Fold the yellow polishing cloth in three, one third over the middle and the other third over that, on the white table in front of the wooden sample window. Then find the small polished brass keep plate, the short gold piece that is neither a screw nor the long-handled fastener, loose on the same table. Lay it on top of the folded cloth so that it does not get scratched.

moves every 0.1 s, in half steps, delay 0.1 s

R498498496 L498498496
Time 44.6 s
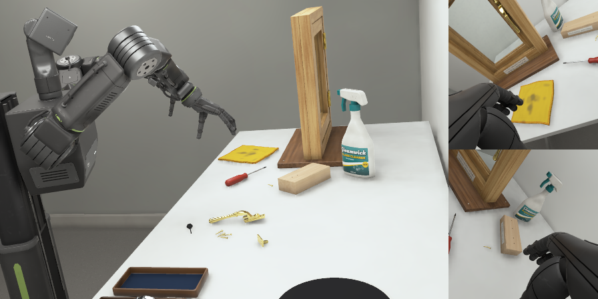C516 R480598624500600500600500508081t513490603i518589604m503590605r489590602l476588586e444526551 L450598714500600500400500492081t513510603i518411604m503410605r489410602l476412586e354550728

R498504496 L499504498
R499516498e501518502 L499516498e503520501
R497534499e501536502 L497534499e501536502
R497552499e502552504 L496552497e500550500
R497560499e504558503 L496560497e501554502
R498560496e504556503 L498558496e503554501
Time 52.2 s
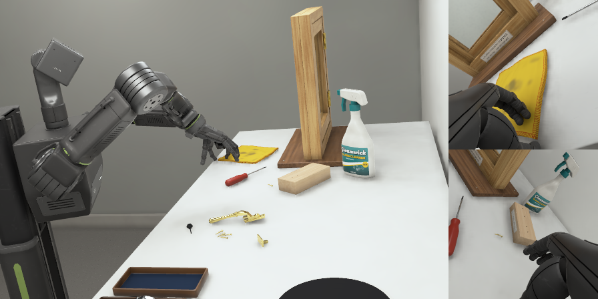C516 R480618624500600500600500508081t513490603i518589604m503590605r489590602l476588586e444546552 L476646722506600507400507496027t513480603i520440605m505440604r492466554l482467549e377597734

L506498499t501492498i500505499m500505499r500500498l501500498
L506498499t500493499i500505500r500500498
L506498499m500503500r500500498l500500498
L505498497501500502500t500497500i499504500m500503500r500500498l500500498
L505498497500500504500t500496500i499504500m500504500r500500498
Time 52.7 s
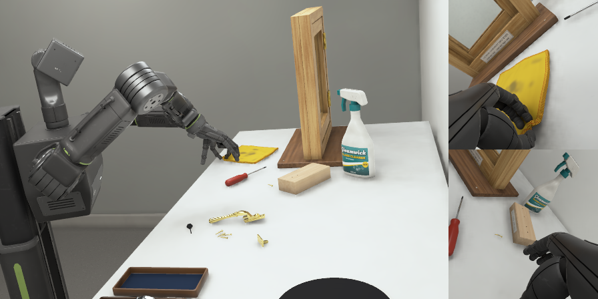C516 R480617624500600500600500508081t513490603i518589604m503590605r489590602l476588586e444546551 L478646722507600507400507495008t513468602i520448604m505447603r492467550l483467546e379599734

L508498498499500507500t500496499i500504499r500499498l500499498
L508498498499500507500t500495499i500504499m500504500
L506498499499500507500i500504499
L504498498501500506500t501495498m500503499r500499499l500499499
L501498497501500506500t501494498i499504499m500503499
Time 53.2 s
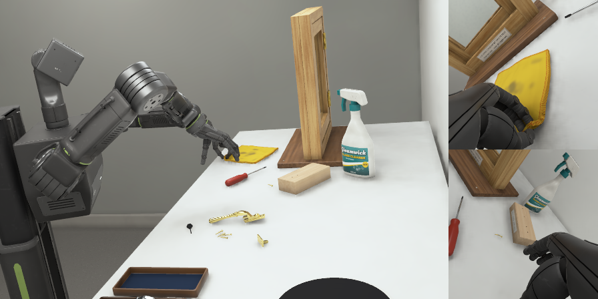C516 R480617624500600500600500508081t513490603i518589604m503590605r489590602l476588586e444546551 L480646722502600507400502495002t513466602i520451604m505451604r492466548l482466543e383602733

Lm500503499
L502490499500500504500r499499499l500499500
L506482499501500506500
L515468499501500511500t501493498i500504499m500503499
L522460495500502513500
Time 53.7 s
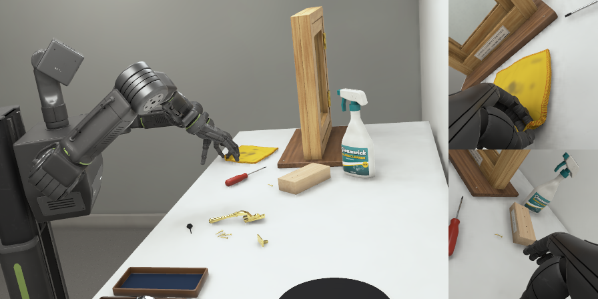C516 R480617624500600500600500508081t513490603i518589604m503590605r489590602l476588586e444546551 L481645722497600507400498496002t513466602i519451604m505452604r491464547l482465543e386605732

L535456493500504518500e573520480
L542460489499510521500i499505499m499504499e588510474
L549464486500512522500e591498471
L549468486502514521500t501492498e586480471
L541474488502512517500t501491497i499505498e573468475
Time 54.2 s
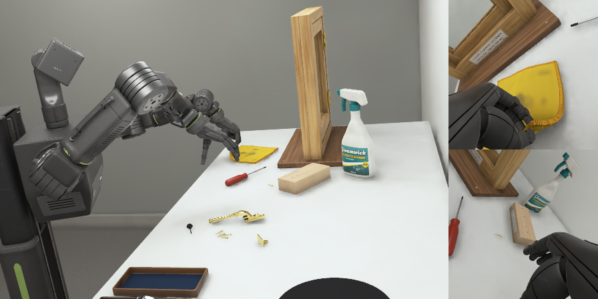C516 R480618624500600500600500508081t513490603i518589604m503590605r489590602l476588586e444546551 L489637721484598507401484501001t513467603i519452605m505454604r491464547l482465543e403606728

L531480491502510512500m500504499e552462482
L517486493i499506498
L507492496m500504498
hold
hold
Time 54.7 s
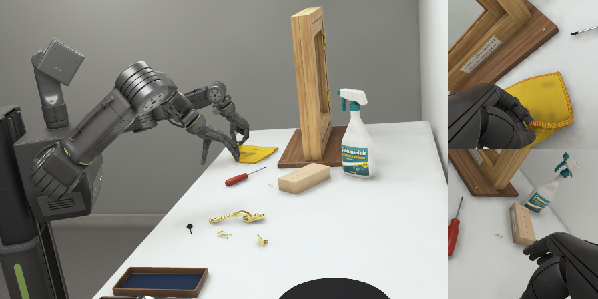C516 R480617624500600500600500508081t513490603i518589604m503590605r489590602l476588586e444546551 L494634720477597509403476506001t513467603i519452605m505454604r491464547l482465543e409601725

hold
L506502495500506504500e516496492
L515506490502512508500e533484485
L529510483504520516500e555470471
L537512476504526521500t501490496e569464459
L537514472506530524500e576456451
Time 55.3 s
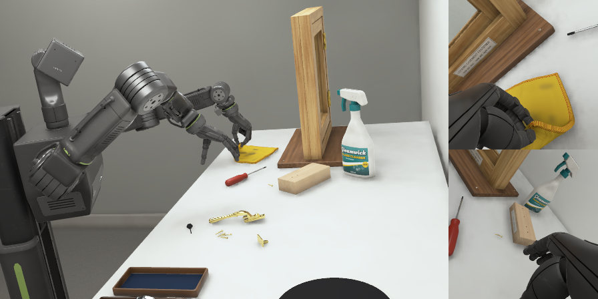C516 R480617624500600500600500508081t513490603i518589604m503590605r489590602l476588586e444546551 L496635719473596511405472512001t513467603i519452605m505454604r491464547l482465543e413599723

L530514471506532524500e569458451
Re502500504 L517510476506536515500e548466462
L503506480504540507500e523476479
L493506483501542502500e508484494
L489504483500542500500e502486499
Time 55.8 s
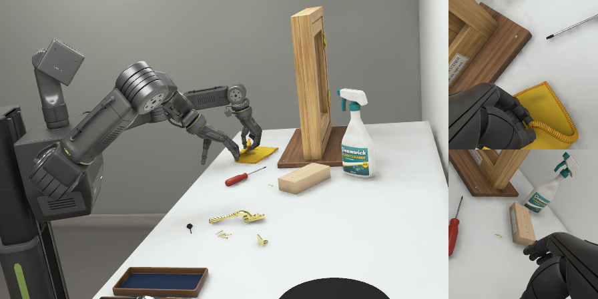C516 R480618624500600500600500508081t513490603i518589604m503590605r489590602l476588586e444546552 L502639714464590523417458536001t514467603i519452605m505454604r491464547l482465543e425590715

L485506481500542500500e495486503
L483506480500542500500e496490505
L480506479500542500500e494488505
L478506480500542500500e494486505
L479506482500542500500e491484505
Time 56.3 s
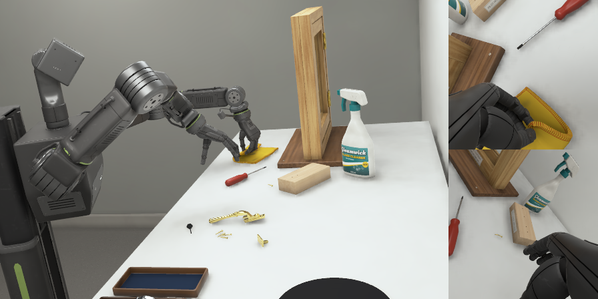C516 R480617624500600500600500508081t513490603i518589604m503590605r489590602l476588586e444546552 L500640711472590532430458557000t514466603i519452605m505455604r491464547l482465543e423588717

L480506483500540500500e493486504
L484510486500532500500t500491497
L487512489500522500500
L492512493
hold
